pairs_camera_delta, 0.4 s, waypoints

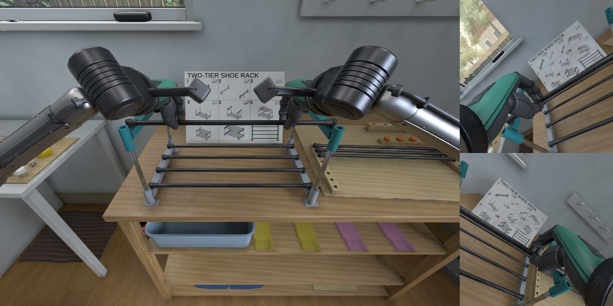R 133 -76 445, 0 49 87, 0 -87 49, 7, tips 15 35 125, 24 57 126, 6 57 125, -10 43 56, -22 42 51. L -127 -76 446, 0 49 87, 0 87 -49, 7, tips 15 -35 124, 24 -57 125, 7 -57 125, -10 -43 56, -22 -42 51. Base. Head 0 27. Camera 471, 0 -80 -60

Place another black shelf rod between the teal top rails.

R: position x=+0 y=+5 z=+2 rotation rx=+0.5 ry=-0.1 rz=+0.0 grip=+5 thumb thumb_x=+0 thumb_y=-3 thumb_z=+0 index index_x=+0 index_y=+3 index_z=+0 middle middle_x=+0 middle_y=+3 middle_z=+0 ring ring_x=+0 ring_y=+0 ring_z=+0 little little_x=+1 little_y=+0 little_z=+0 | L: position x=+0 y=+3 z=+2 rotation rx=+0.5 ry=+0.0 rz=+0.0 grip=+6 thumb thumb_x=+0 thumb_y=+3 thumb_z=+0 index index_x=+0 index_y=-3 index_z=+0 middle middle_x=+0 middle_y=-3 middle_z=+0 ring ring_x=+0 ring_y=+1 ring_z=+0 little little_x=+0 little_y=+0 little_z=+0 | base forward=+0 left=+0 turn_left=+0.0
